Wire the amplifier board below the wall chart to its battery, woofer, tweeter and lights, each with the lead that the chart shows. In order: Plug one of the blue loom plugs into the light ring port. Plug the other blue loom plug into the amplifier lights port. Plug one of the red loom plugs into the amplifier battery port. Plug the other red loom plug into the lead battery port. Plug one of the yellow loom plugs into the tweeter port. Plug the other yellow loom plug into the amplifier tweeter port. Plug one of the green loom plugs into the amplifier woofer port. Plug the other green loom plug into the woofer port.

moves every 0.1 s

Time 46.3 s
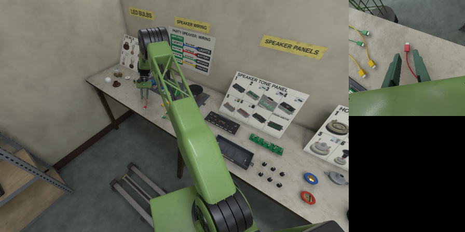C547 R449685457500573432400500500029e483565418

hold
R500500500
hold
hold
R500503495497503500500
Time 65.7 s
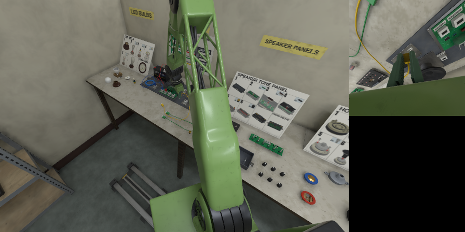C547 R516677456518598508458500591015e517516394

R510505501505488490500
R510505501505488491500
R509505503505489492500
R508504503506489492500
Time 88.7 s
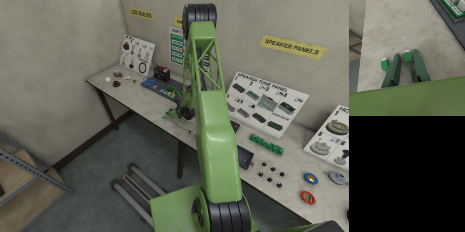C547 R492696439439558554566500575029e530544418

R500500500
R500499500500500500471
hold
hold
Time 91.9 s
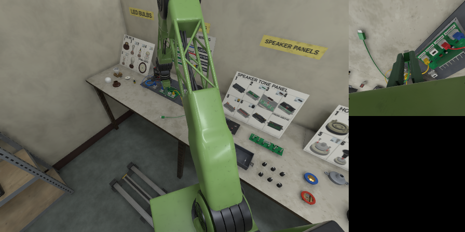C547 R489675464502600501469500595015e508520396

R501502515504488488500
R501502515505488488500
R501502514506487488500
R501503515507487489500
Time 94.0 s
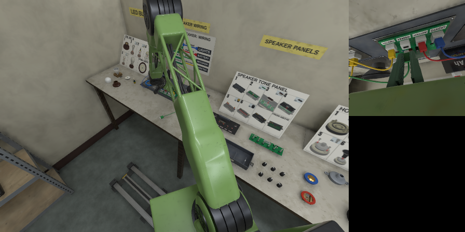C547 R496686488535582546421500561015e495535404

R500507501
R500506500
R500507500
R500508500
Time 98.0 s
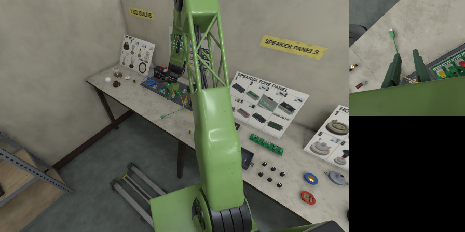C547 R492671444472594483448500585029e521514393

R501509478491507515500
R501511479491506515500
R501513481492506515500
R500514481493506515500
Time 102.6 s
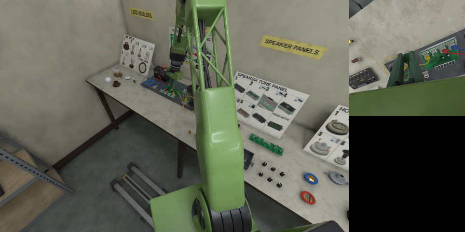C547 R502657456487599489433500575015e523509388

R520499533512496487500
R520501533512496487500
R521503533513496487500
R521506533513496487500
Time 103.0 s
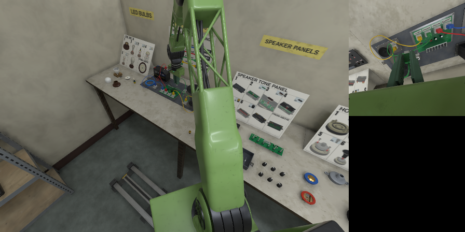C547 R510657469504600505429499571015e522510388

R521509532512496487500
R520511531512496488500
R518512527512496489500
R516514524511496490500
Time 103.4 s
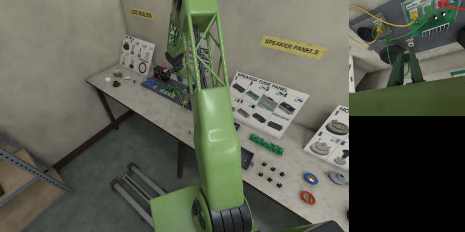C547 R519661484522594525425500566015e520514393

R514515522510497491500
R513516519509497492500
R511517517509497493500
R511523517509498493500
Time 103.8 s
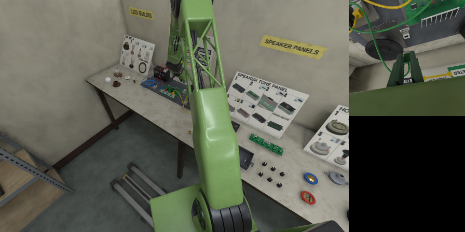C547 R524667492530588538422500563015e519520398

R512532519508498494500
R511534517505498495500
R509530510
R505523505501500499500
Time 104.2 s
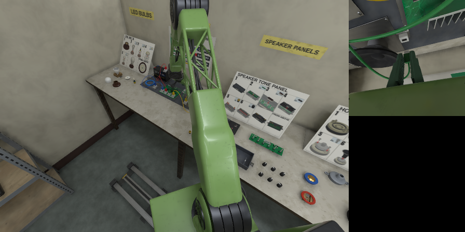C547 R529681499535582545421500561015e518531408

R503515502
R501508500
hold
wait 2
R500504500
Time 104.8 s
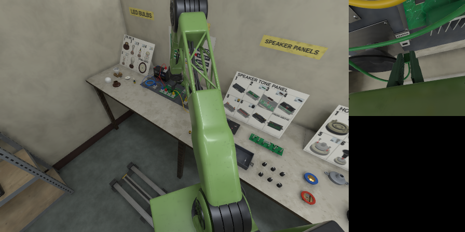C547 R529684499535582545421500561015e518535410

R500508500
R500510500
R501509499
R501508499
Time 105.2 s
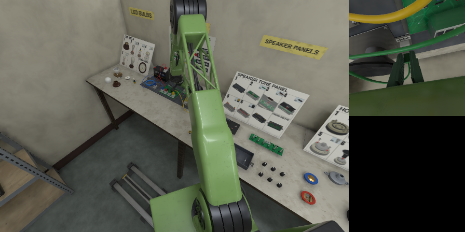C547 R529688499535582545421500561015e518537412

R500507500
R499507500
R500507500
R500508500
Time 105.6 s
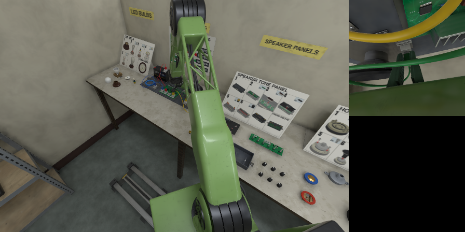C547 R529690499535582546421500561015e517539413

R500510500
R500511500
R500510500
hold
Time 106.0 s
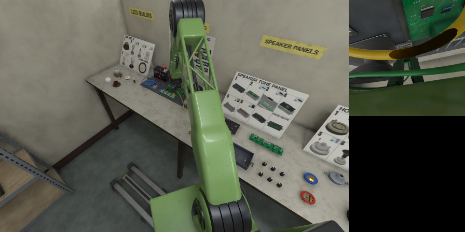C547 R529692500536581546421500561015e517541414

hold
R500503499
R500499499
R500498499
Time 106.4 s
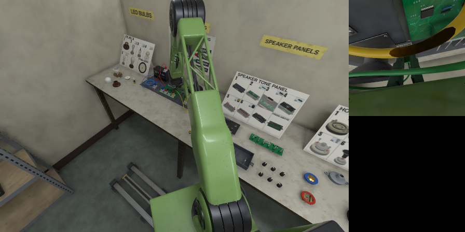C547 R529692499535582546421500561015e517540413

R500498500500500501500
hold
hold
R500498499500500499514
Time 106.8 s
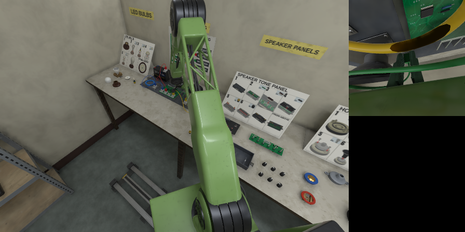C547 R529692499534582545421499561015e518540413

hold
hold
hold
R501499499
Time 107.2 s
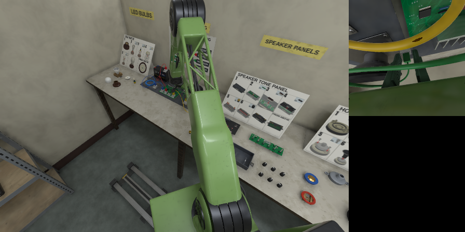C547 R529691499535582545421500561027e517540413

R498492496
R495483492
R489474489
R482471488500500501540
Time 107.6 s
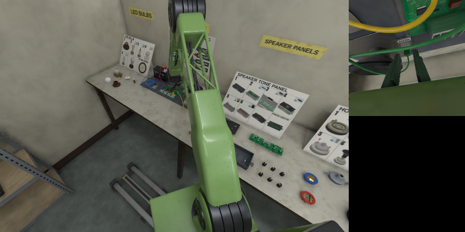C547 R527686497535582545421500561029e516534409

R475468487500500500540
R472466486500500500540
R468468488498500501540
R466470489496500502540
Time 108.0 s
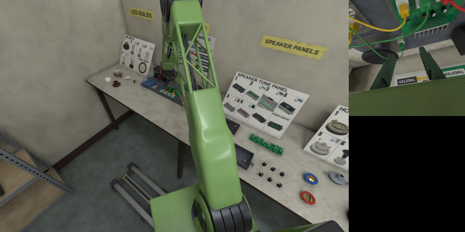C547 R514670491534583545421500561066e509523398

R463473489496500503538
R462474489496500504500
R461475490496500504500
R461476491496500503500
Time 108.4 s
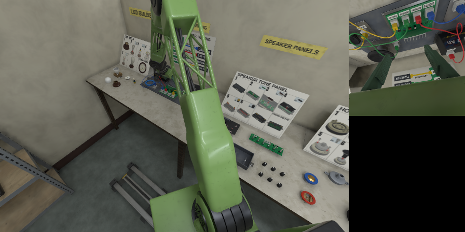C547 R497658486530587540421499561090e503515389

R460478491495500503500
R462480493495500503500
R468484494497500502500
R475488495498500502500
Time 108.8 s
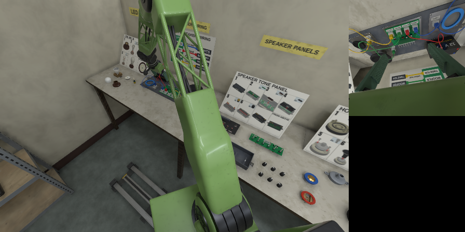C547 R480649482526590535421500561104e496512383

R484493497
R492496500
R496499500
hold
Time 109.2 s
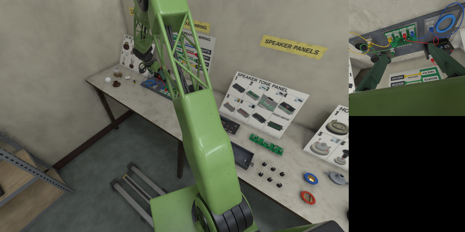C547 R476647482525591534421500561104e494512382

hold
hold
hold
hold
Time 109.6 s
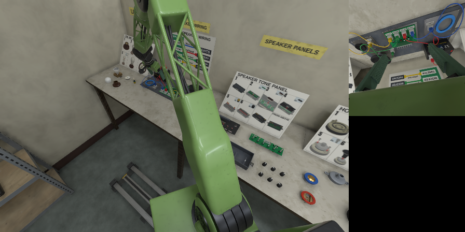C547 R476647482525591534421500561104e494512382

hold
hold
hold
hold
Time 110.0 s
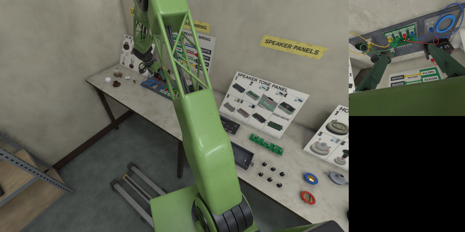C547 R476647482525591534421500561104e494512382

done
